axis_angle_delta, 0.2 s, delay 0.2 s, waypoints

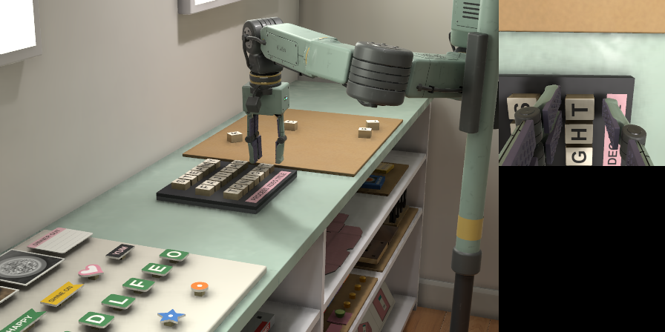R 506 311 55, 3 -6 -100, -81 -58 1, 39. Base. Camera -855 1239 547, 80 -52 -30, -54 -84 0

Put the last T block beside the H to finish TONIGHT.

position: -4.4 -3.1 7.4; rotation: 0.53 0.85 -0.05 0.1; gripper: 8.2
base: 0.0 0.0 0.0
